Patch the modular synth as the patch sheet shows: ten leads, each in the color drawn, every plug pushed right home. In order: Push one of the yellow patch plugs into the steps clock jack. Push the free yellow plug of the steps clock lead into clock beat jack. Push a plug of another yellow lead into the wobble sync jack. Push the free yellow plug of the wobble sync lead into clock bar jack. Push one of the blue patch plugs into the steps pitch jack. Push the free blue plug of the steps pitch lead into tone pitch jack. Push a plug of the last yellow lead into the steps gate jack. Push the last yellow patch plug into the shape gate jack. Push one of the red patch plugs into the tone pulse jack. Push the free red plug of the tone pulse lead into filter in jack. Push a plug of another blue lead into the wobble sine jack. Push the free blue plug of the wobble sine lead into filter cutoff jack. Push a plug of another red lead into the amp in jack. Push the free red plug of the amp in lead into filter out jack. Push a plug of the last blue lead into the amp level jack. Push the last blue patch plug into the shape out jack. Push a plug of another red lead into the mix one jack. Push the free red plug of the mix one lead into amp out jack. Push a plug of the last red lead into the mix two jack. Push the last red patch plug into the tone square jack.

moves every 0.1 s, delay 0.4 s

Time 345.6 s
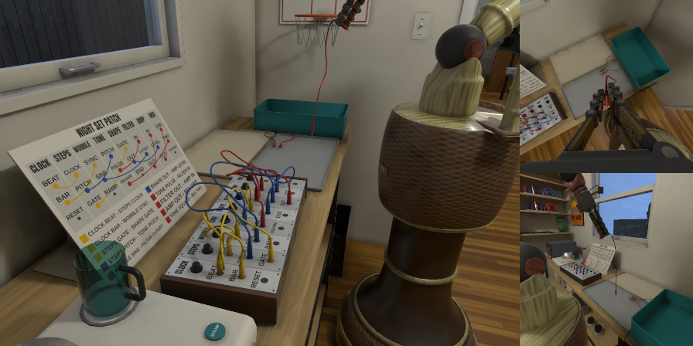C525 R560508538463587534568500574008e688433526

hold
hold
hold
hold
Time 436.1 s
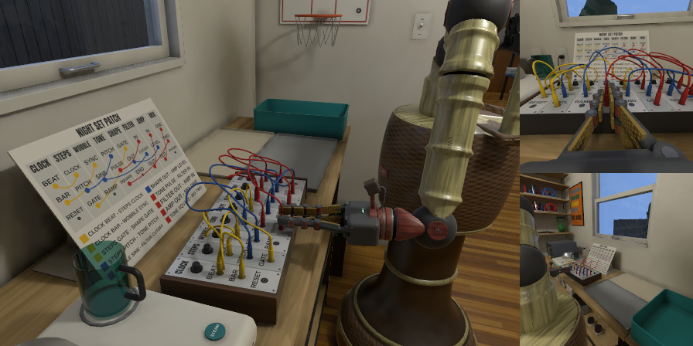C525 R514600409403507522521498598008e603503439

hold
hold
R502497501
R506497500
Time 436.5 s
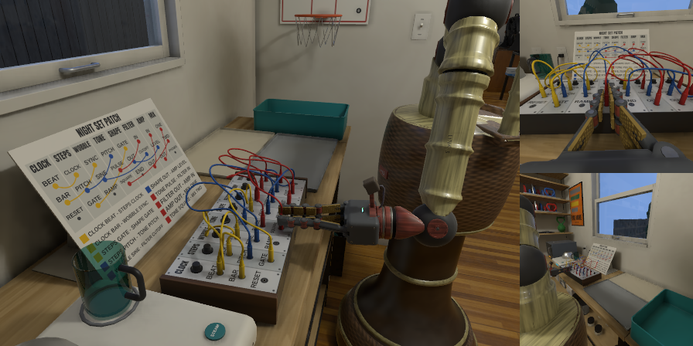C525 R514600409403509522521498598008e603501440

R513497498
R529496494
R544495491500500500540
R553489489500500500540
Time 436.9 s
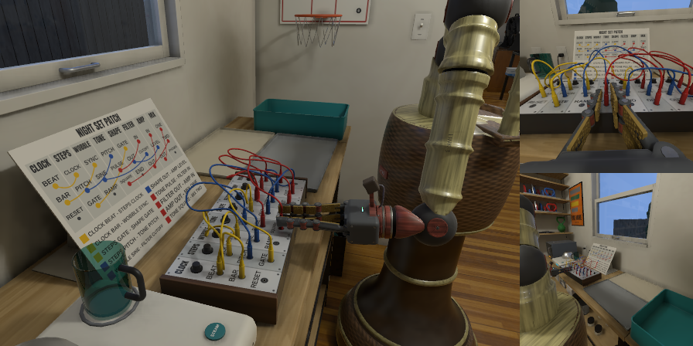C525 R514600409403509521521498598017e603501440

R552482489500500500540
R546472489500501500540
R538467492500501500540e526480502
R526471494e518485504
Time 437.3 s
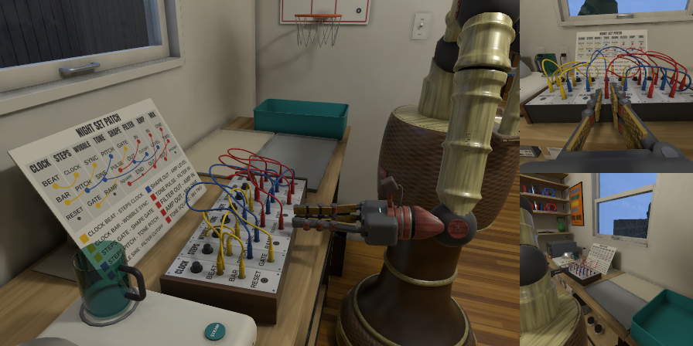C525 R525599407403509521521498598017e610499438

R515480498
R506490500
R502496500
hold
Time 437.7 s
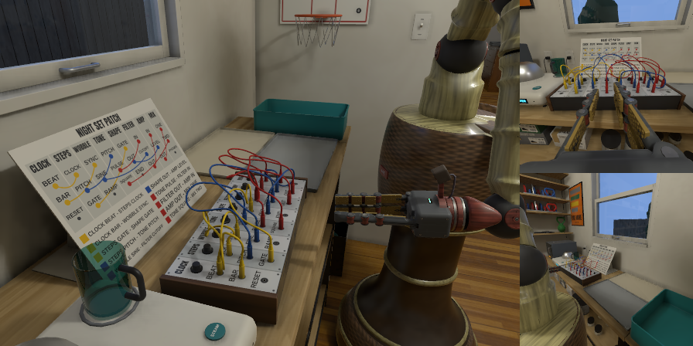C525 R544590402403510521521498598035e623491438

hold
hold
hold
hold
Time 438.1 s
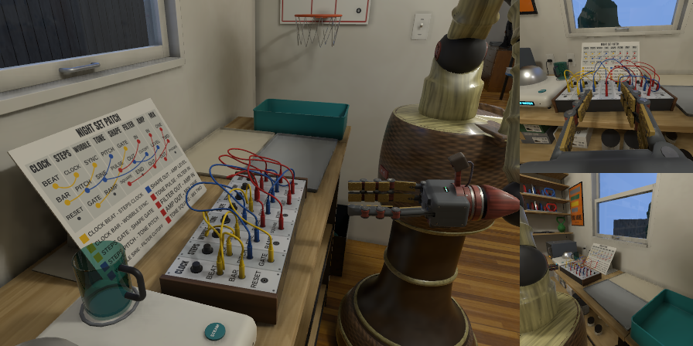C525 R548585402403510521521498598060e625488439

hold
hold
hold
hold
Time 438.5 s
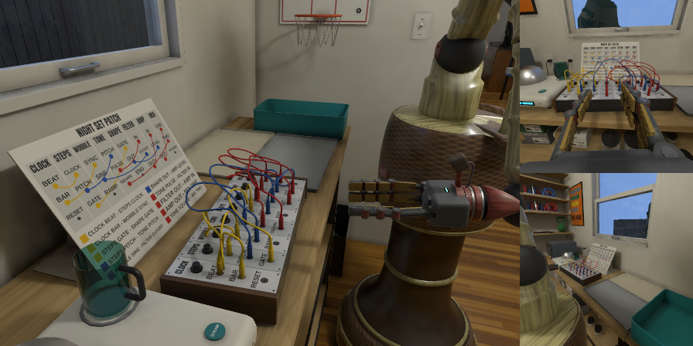C525 R548585401403509521521498598060e625488439

hold
hold
hold
hold
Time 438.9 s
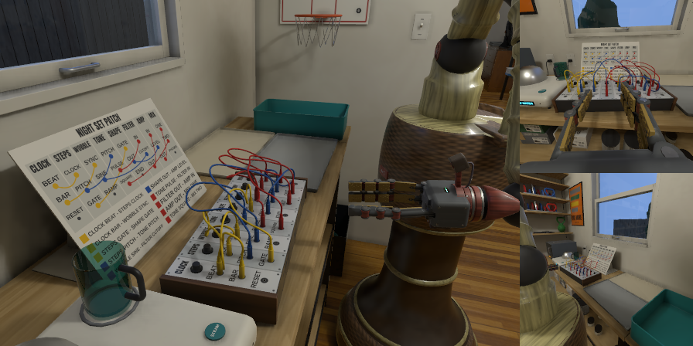C525 R548585401403509521521498598060e625488439

done
